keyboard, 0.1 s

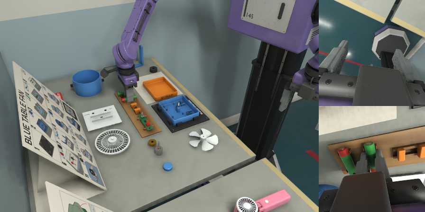R -128 646 896, 0 100 0, 44 0 -90, 17. L 394 461 557, 0 100 0, -64 0 77, 94. Base. Camera 668, 0 61 79, 100 0 0

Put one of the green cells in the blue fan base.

R> r14 x17
